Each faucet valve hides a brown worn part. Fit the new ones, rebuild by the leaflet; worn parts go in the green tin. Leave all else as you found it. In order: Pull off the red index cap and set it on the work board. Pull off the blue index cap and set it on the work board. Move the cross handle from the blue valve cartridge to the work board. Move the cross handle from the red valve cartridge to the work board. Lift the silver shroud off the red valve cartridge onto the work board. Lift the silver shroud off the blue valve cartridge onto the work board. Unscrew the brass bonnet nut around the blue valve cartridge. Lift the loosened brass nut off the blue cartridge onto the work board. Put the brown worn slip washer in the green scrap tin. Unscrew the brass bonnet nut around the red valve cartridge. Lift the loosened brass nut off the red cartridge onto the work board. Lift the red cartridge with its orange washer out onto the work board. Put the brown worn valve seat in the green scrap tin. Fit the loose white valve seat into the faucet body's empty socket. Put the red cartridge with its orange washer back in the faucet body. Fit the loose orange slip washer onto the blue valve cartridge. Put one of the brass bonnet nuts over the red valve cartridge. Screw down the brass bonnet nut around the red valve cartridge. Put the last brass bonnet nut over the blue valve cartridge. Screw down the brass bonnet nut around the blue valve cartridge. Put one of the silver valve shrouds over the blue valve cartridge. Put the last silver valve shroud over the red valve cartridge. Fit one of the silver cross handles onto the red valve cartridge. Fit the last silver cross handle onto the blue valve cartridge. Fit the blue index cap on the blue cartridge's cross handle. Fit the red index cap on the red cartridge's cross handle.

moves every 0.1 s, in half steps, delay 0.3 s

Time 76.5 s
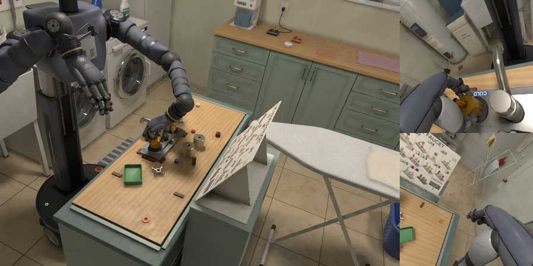C536 R436631455500600500584500445096t515488623i521606624m504606625r487607622l472604602e354632452 L477712522500600501600500510032t515477624i525431625m506429625r490457556l478458551e483655595

Lt510465486i497516495
L500498497500496500500
hold
hold
hold
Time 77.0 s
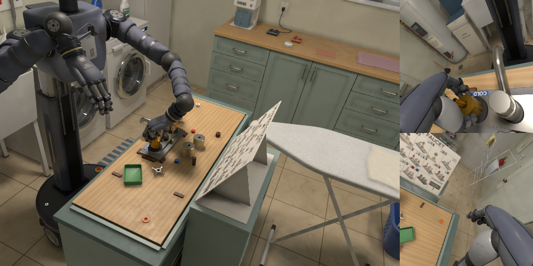C536 R436631455500600500584500445096t515488623i521606624m504606625r487607622l472604602e354632452 L477712522500600501599500511032t515477624i524431625m505429625r490457556l478458551e484655595

hold
hold
hold
L498498499500496500500
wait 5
L498498499500496500500
hold
hold
